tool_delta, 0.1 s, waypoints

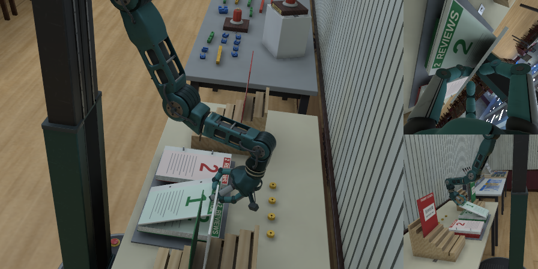R 99 1023 1147, -72 69 10, -68 -73 10, 21, tips 0 -4 147, 23 13 137, -23 13 137. Base. Camera 1900, 3 57 82, 100 -6 0

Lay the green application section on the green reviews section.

R500472517510500500502t500518487i497498499m504499499 B500500500
